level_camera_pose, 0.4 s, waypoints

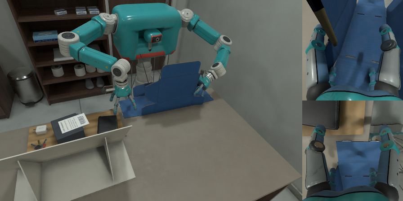R -107 651 716, 0 100 0, 42 0 91, 126, tips 0 -73 123, 73 0 123, 0 72 123, -73 0 123. L 268 654 840, -74 50 -45, -67 -62 41, 126, tips 0 73 123, 73 0 123, 0 -70 124, -72 0 124. Base. Camera 1531, 4 65 76, 100 -6 0
R473663429500600500542500591126t500500500i500500500m500500500r500500500 L567663460426550455433438541126t500500500i500500500m500500500r500500500 B500500500

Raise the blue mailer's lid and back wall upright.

R485663424500600500542500591126t500501500r501500500 L567667460425550456434438542126i497500501m500483492r495500498
